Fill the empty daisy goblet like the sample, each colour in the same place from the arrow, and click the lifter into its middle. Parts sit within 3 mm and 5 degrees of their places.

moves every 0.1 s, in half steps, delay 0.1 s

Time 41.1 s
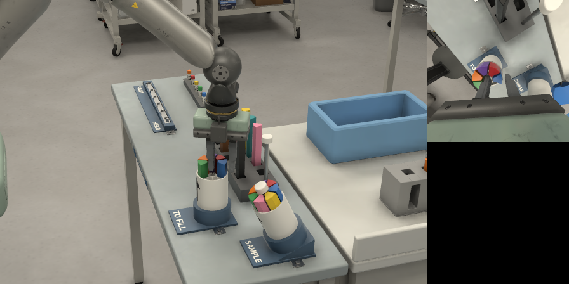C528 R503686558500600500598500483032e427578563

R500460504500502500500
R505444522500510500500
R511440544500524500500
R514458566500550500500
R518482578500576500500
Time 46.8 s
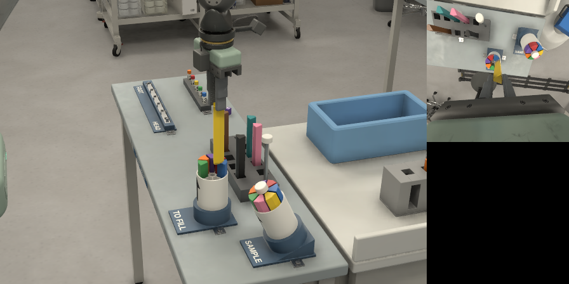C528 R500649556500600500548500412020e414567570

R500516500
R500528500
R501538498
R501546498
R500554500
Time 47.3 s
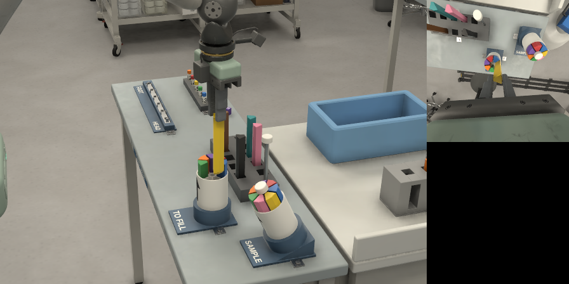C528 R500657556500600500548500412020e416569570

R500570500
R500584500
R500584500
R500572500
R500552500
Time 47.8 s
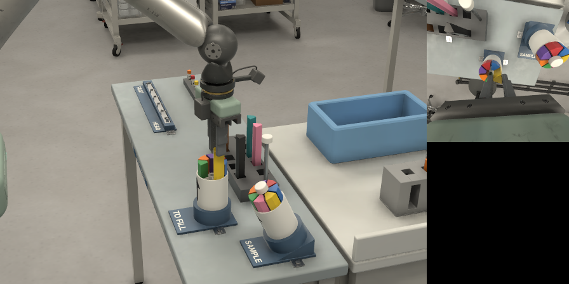C528 R500680556500600500548500412020e423575571

R500530500
R500512500
hold
hold
hold
R500500500500500500512
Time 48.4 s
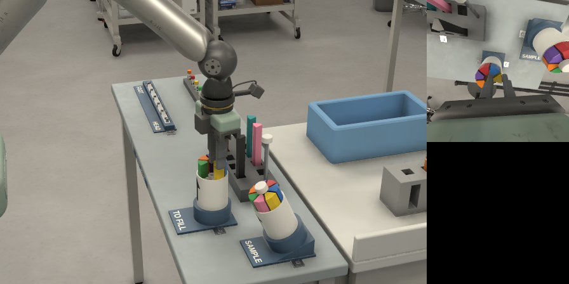C528 R500682556500600500548500412020e425576571

hold
hold
hold
R500488500
R499470502
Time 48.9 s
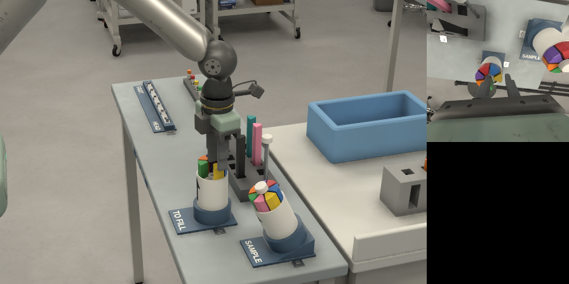C528 R500681556500600500548500412032e424576571

R507452519500514500500
R523440547500538500500
R534450570500562500500e499514550
R538476581500580500500
R542494587499590502500
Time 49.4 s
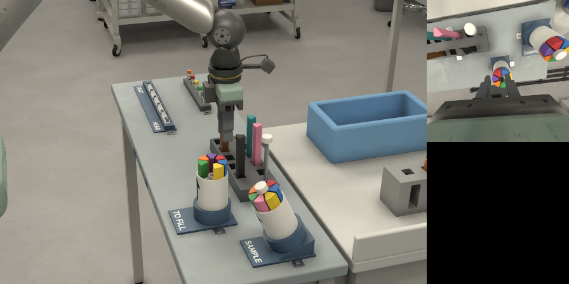C528 R507669569500600500506500400032e423578581

R542500587500594500500
R542500587500594500500
R540500586500594500500
R542508587500592500500
R540518586501592498500
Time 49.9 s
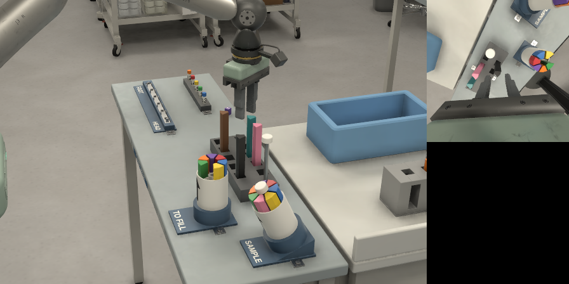C528 R518670593499600500426499433032e430593595

R535540573501580498500
R525566551500556500500
R514570528500532500500
R507552510
R501528503
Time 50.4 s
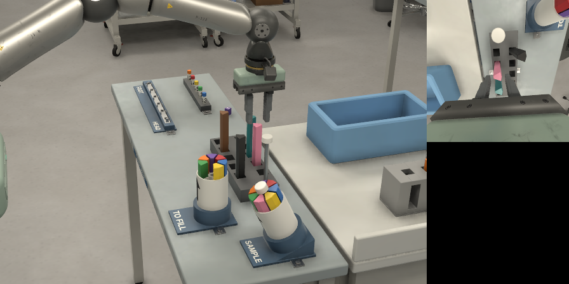C528 R524684606499600499404499472032e436607601

R501512498501500498500
hold
hold
hold
hold
R500500500500500500485
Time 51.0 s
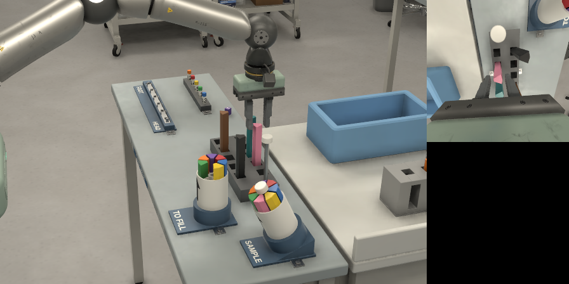C528 R524686606500600500404500473032e436607601

hold
R500500500500500500495
hold
R500496500e499504506
R500480500
R499458502
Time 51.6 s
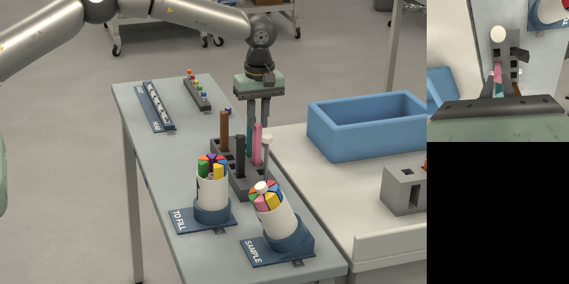C528 R524684606500600500404500473020e436607601

R498424499
R500396500500498500500
R500382500500486500500
R498382495499476502500
R489394480501466503500
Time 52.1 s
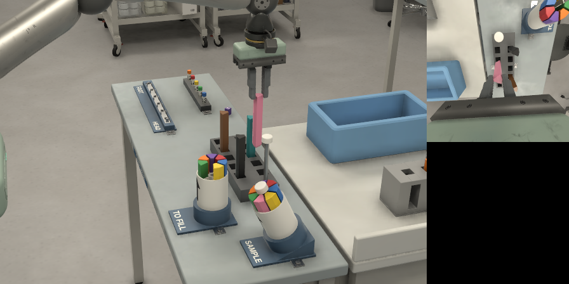C528 R524659606500600500406500466020e434599596

R477414459502460501500
R460446429500456500500
R446478406500452500500e442422483
R442494395500452500500
R440498394497452501500
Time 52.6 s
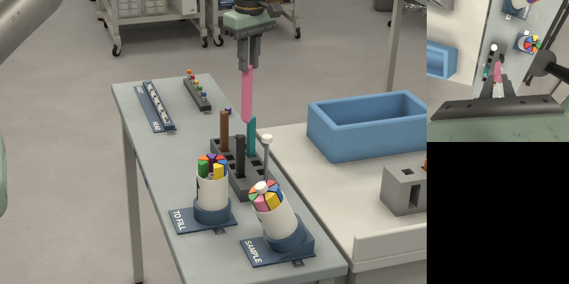C528 R513643585500600501431501428020e422580589

R438500393497452501500
R441502397500456500500
R446508406500468500500
R455518420499480502500
R474524451499490502500
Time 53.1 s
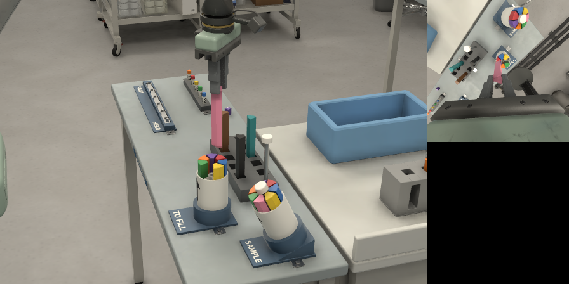C528 R498645560500600500458500409020e411567578

R490524478
R496516494
hold
hold
hold
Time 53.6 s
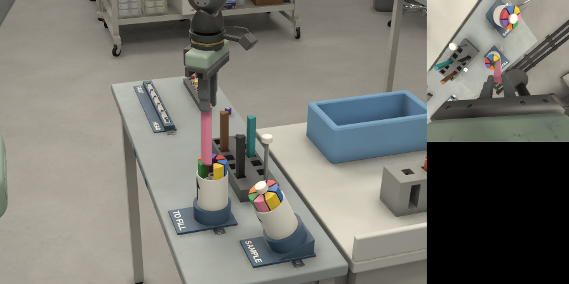C528 R496649555500600500461500408020e411567577

R501506503500498500500
R501516503
R502528501
R500538500
R500546500
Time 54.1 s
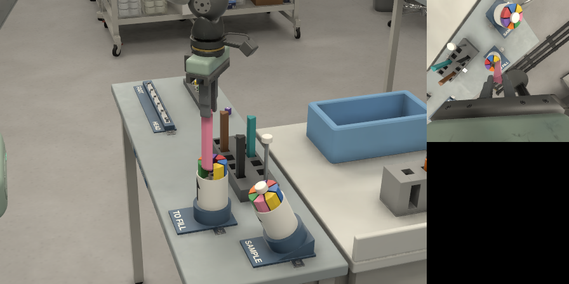C528 R496655555499600500462500408020e413568577

R500554500
R500570500e523520512
R500582500e528526515
R500582500
R499572497
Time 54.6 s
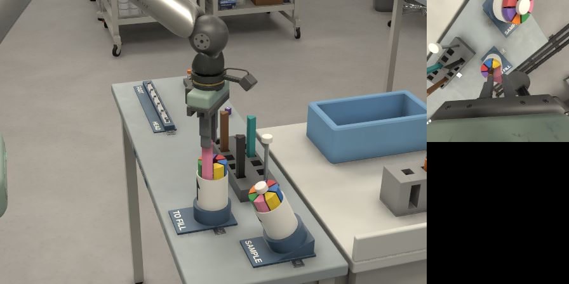C528 R496674556499600500461500408020e419574580

R500552500
R500530500
R500512500
R500504500
hold
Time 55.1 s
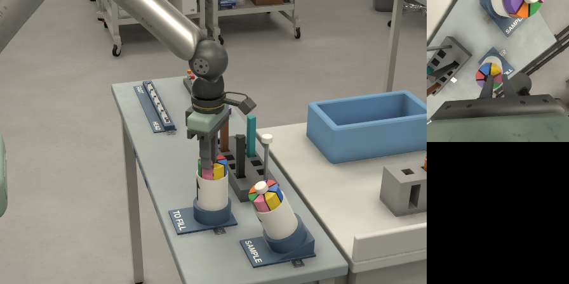C528 R496682555500600500461500408020e422577580

hold
R500498500500500500520
hold
hold
hold
R500498500
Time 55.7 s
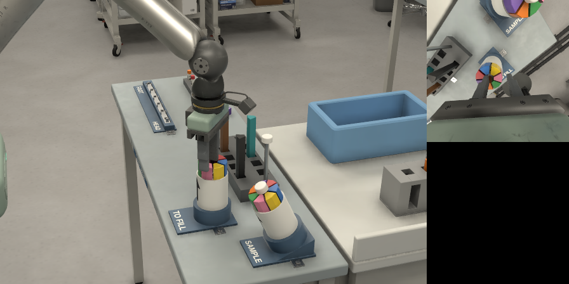C528 R496682555500600500461500408040e422577580

R502480501
R506458505
R528444526
R557444550
R579464568
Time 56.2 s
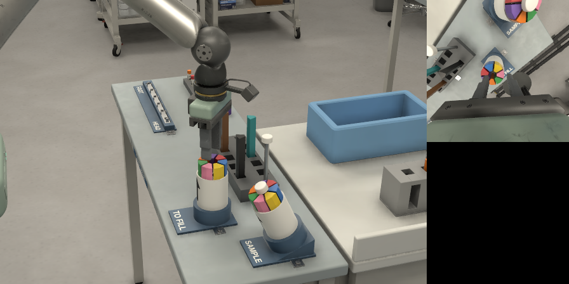C528 R500672559500600500461500408040e422577581

R589488580
R596504585
R592516579
R570542560
R544564538
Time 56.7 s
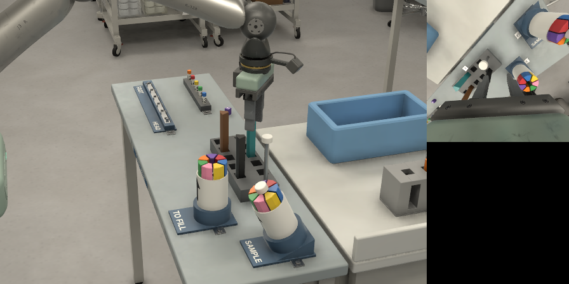C528 R524672580499600500462499408040e437597586

R522560519
R506542505e507520510
R500520500e499506508
Re498502504
hold
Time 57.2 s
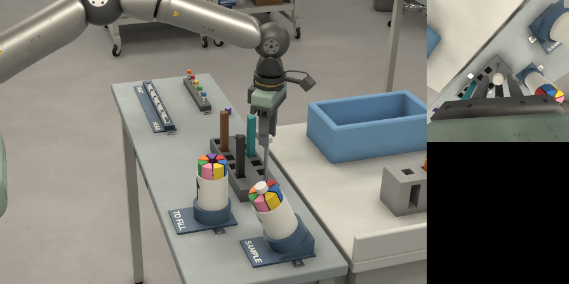C528 R528683584500600500461500408040e441604587

hold
R500500500500500500460
hold
hold
hold
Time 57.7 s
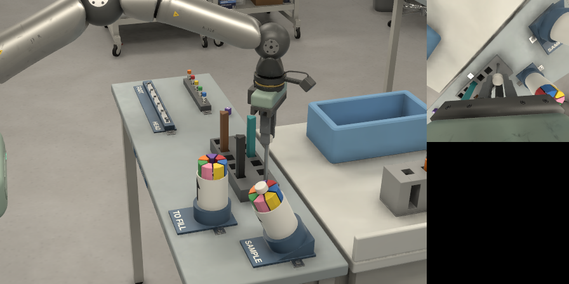C528 R528683584500600500461500408023e441604587

R500496500
R500482500
R500462500
R500432500
R501406498
R501390498
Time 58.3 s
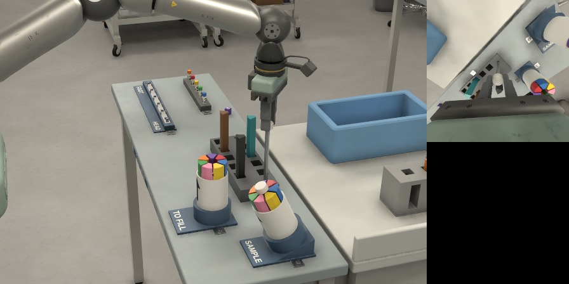C528 R529669584500600500462500408023e439599585

R497390497
R487398490
R472412479
R448440459
R423470441e426414504
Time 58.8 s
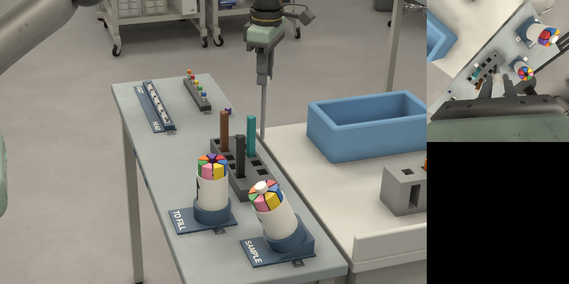C528 R522644579500600500461500408023e432587581

R411488434500500500500
R412498432
R420508438
R434514451
R460520471
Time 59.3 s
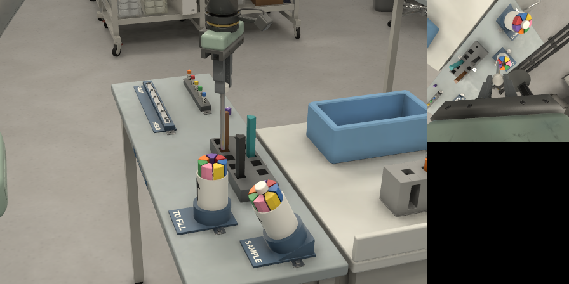C528 R499644561500600500461500408023e413569579

R482520486
R495512496
hold
R500500500
hold
R500502500
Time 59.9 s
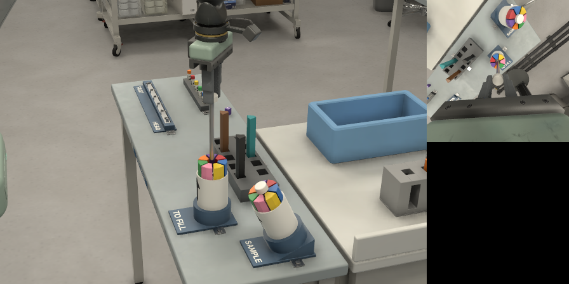C528 R498647560500600500461500408023e411568578

R502516501
R504534502
R502542501
R500540500
R500530500
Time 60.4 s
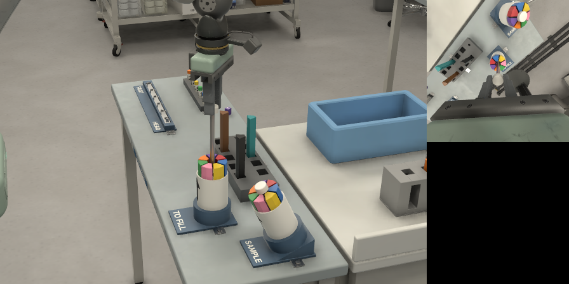C528 R498655560500600500461500408023e414569579

R500520500
R499510502
hold
hold
hold
R500518500
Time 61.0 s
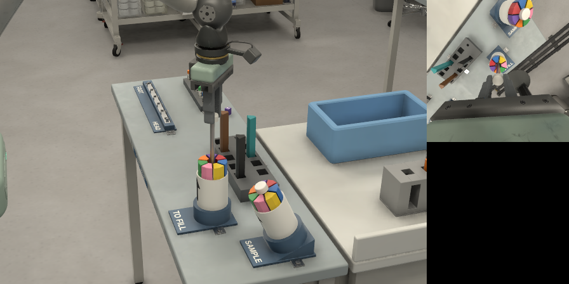C528 R498658560500600500461500408023e414570579

R500540500
R500568500e520520513
R501586498
R501580498
R500562500
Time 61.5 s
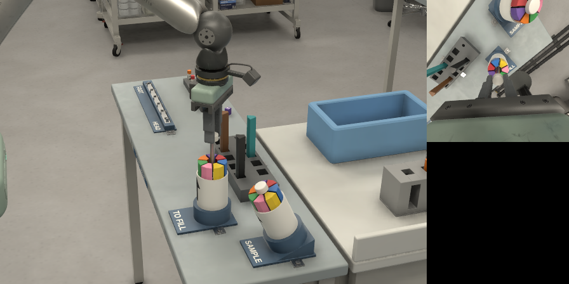C528 R498674560500600500461500408023e421576582

R500542500
R500530500
R500520500
R500522500
R500524500
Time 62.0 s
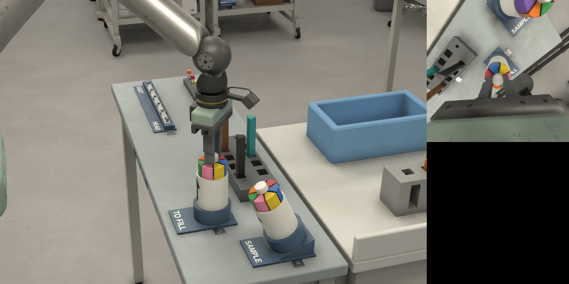C528 R498682560500600500461500408023e423578582

hold
hold
R499514502
R499506502
R500498500
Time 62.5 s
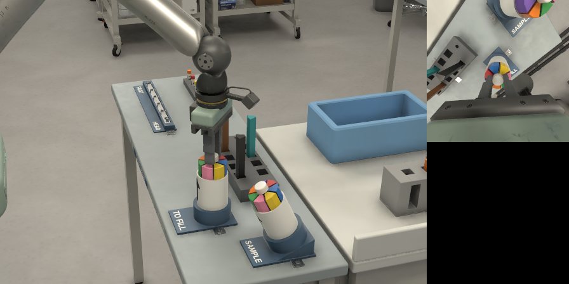C528 R498682560500600500461500408023e423578582

R500492500
R500490500
hold
hold
hold
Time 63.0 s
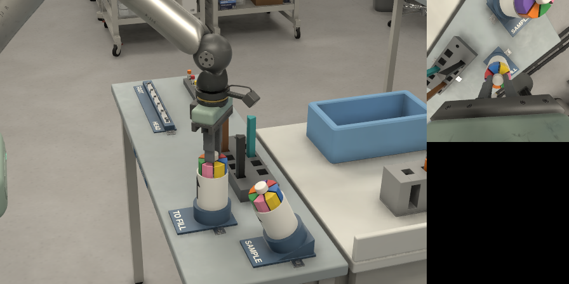C528 R498681560500600500461500408023e422577582

R500502500
R500506500
R500506500
R500504500
hold
hold
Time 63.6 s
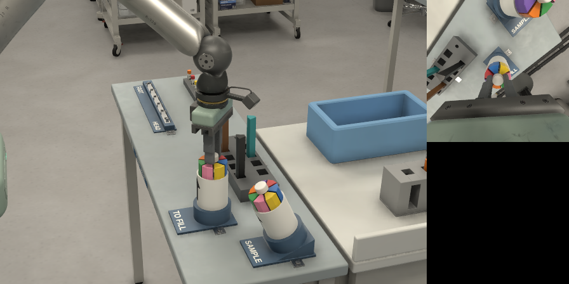C528 R498682560500600500461500408023e423577582

R499502502500500500540
R499502502500500500540
R502502501500500500532
hold
hold
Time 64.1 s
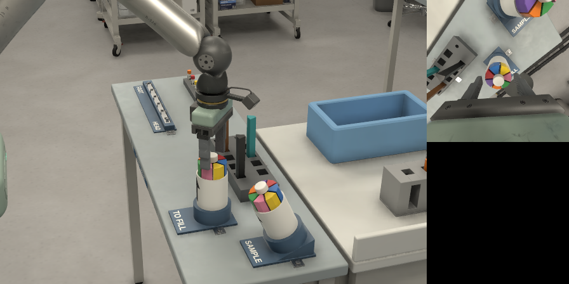C528 R498682560500600500461500408070e423578582

hold
R498492499
R500476500
R496450500
R487422499
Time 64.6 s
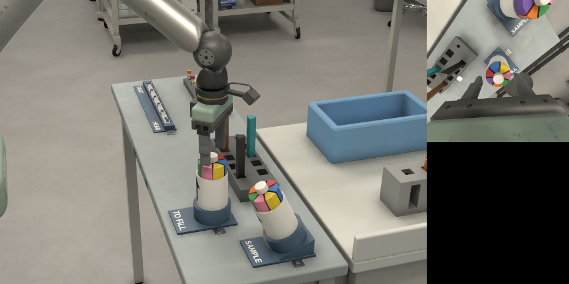C528 R498676560500600500461500408070e420575581

R475412497
R463422499e447460496
R465444500
R476464500
R486482498
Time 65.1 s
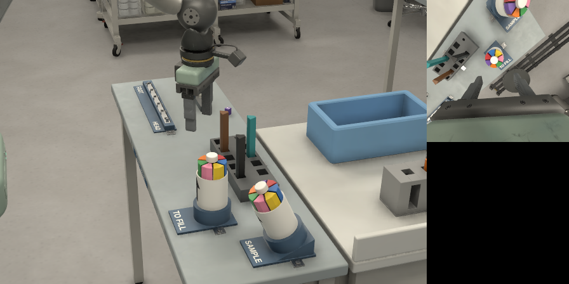C528 R490658560500600500461500408070e408566579

hold
hold
hold
hold
hold
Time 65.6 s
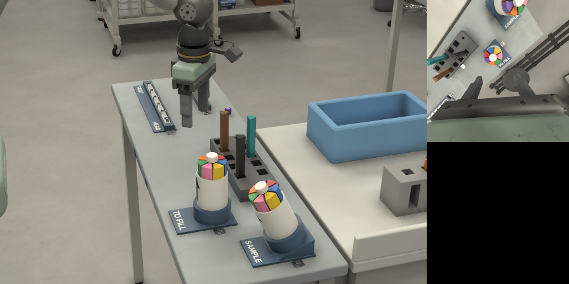C528 R489657560500600500461500408070e407565579

hold
hold
hold
hold
hold
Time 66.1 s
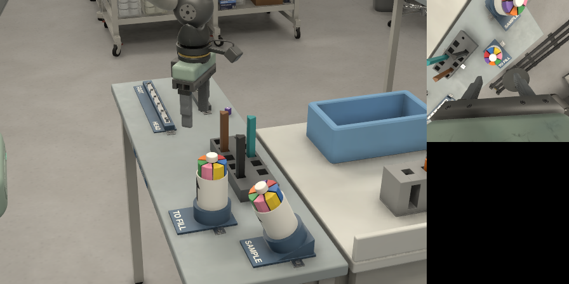C528 R489657560500600500461500408070e407565579

done
